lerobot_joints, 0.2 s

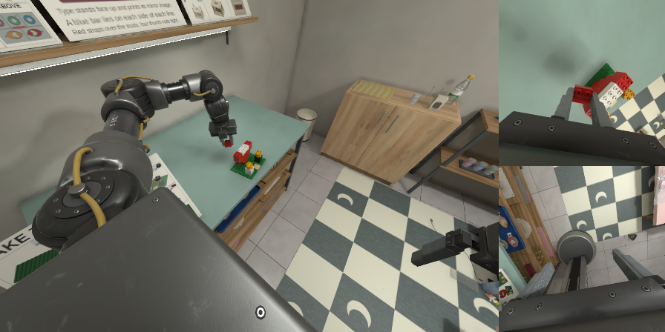R joints 125 30 -86 139 -78 35 -156, 347 -154 350, 0 0 -100, 0 -100 0, 110. L joints 88 68 -90 94 -79 -9 -22, 520 544 137, 21 4 -98, 66 -74 12, 31. Torso joints 749. Base. Head 40 47. Camera 111 76 646, 52 43 -74, 64 -77 1
{"right_j1.pos": 125.2, "right_j2.pos": 30.3, "right_j3.pos": -86.2, "right_j4.pos": 139.1, "right_j5.pos": -78.4, "right_j6.pos": 35.4, "right_j7.pos": -156.2, "right_grip.pos": 100, "left_j1.pos": 88.3, "left_j2.pos": 67.5, "left_j3.pos": -89.6, "left_j4.pos": 93.6, "left_j5.pos": -79.2, "left_j6.pos": -8.7, "left_j7.pos": -22.3, "left_grip.pos": 28, "t1.pos": 749.2, "forward.pos": 0.0, "left.pos": 0.0, "turn_left.pos": 0.0, "pan.pos": 40.0, "tilt.pos": 46.9}

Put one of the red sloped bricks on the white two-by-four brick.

{"right_j1.pos": 125.5, "right_j2.pos": 30.3, "right_j3.pos": -86.0, "right_j4.pos": 138.9, "right_j5.pos": -78.5, "right_j6.pos": 35.8, "right_j7.pos": -156.3, "right_grip.pos": 100, "left_j1.pos": 95.5, "left_j2.pos": 59.4, "left_j3.pos": -99.3, "left_j4.pos": 89.6, "left_j5.pos": -76.4, "left_j6.pos": -6.6, "left_j7.pos": -40.2, "left_grip.pos": 0, "t1.pos": 746.1, "forward.pos": 0.0, "left.pos": 0.0, "turn_left.pos": 0.0, "pan.pos": 40.0, "tilt.pos": 46.9}
